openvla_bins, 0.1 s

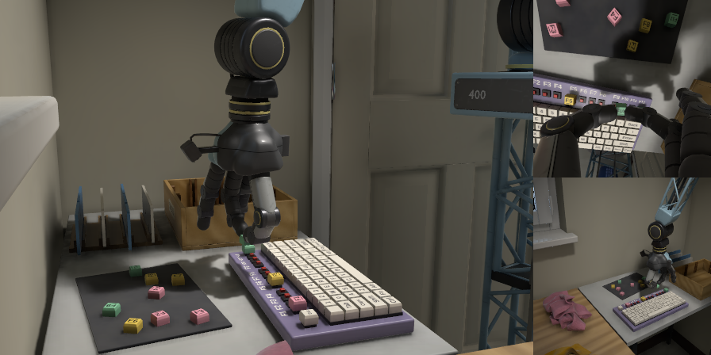R -32 88 831, -4 97 24, -46 -23 86, 10, tips 0 -19 158, 30 97 176, 0 14 161, -30 95 176. Base. Camera 306, 0 -98 -18

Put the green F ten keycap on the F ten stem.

131 128 131 128 138 130 0 128 128 128 128 128 128 128 128 128 128 128 128 128 128 128
